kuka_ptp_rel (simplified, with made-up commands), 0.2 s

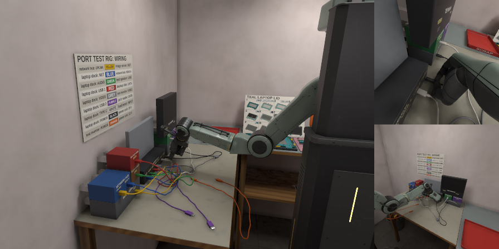R joints -81 31 70 -30 -77 88, 282 680 18, -7 37 -93, 100 1 -7, 0, tips 21 46 129, 25 64 132, 9 54 76, -13 52 68. Torso joints 614. Base. Camera -871 313 545, 94 23 -27, 24 -97 1

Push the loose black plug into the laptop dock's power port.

PTP_REL {A1 -0.23, A2 1.06, A3 -1.72, A4 -0.18, A5 0.43, A6 0.51}
SET_thumb({thumb_x 1.4, thumb_y 7.6, thumb_z -6.0})
SET_index({index_x 1.5, index_y -6.5, index_z -6.0})
SET_ring({ring_x 0.0, ring_y -1.0, ring_z 1.1})
SET_base({forward 0.0, left 0.0, turn_left -0.06})
